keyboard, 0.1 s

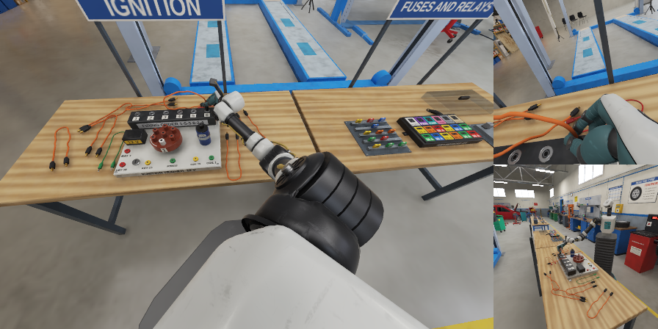R -191 518 699, -80 59 11, 15 2 99, 0, tips 20 43 123, 18 52 123, 7 45 63, -10 43 56, -22 42 51. Base. Head -52 55. Camera 640, 2 83 56, 100 -3 0

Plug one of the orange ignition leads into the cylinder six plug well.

> a1 r2 w1 thumb -1 -16 5 index -3 15 5 middle 0 0 2 ring 0 -1 2 little 1 -1 3
